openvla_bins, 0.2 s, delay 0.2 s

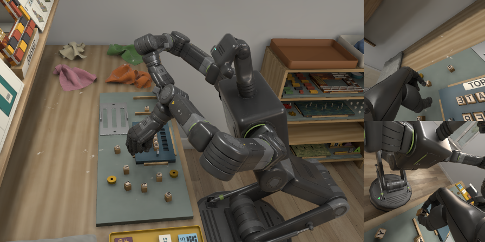R -70 -97 1484, -8 81 59, 71 46 -54, 6, tips 15 31 124, 16 59 125, 7 44 66, -10 40 59, -22 41 53. L -140 98 1214, -8 80 59, 91 -19 38, 19, tips 15 -23 124, 15 -71 125, 6 -43 73, -10 -41 66, -21 -39 59. Base. Camera 894, 8 -81 -58

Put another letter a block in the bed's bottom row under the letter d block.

130 151 97 127 153 147 0 128 128 128 128 128 128 128 128 127 128 128 128 128 128 127 120 152 113 130 119 121 49 128 128 128 128 128 128 128 128 128 128 128 128 128 128 128 128 128 128
